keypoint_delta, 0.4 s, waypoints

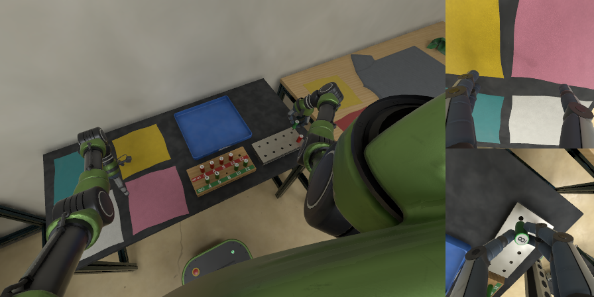R 366 826 628, 0 100 0, 90 0 -43, 12, tips 0 -15 145, 12 15 147, -12 14 147. L -445 860 346, 0 100 0, 43 0 -90, 126, tips 0 75 145, 12 -74 147, -12 -74 147. Base. Camera 945, 0 86 50, 100 0 0

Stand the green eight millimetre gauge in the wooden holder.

R466466477511501495490501505t500515494i500488495m500486495 L500500500 B500500500
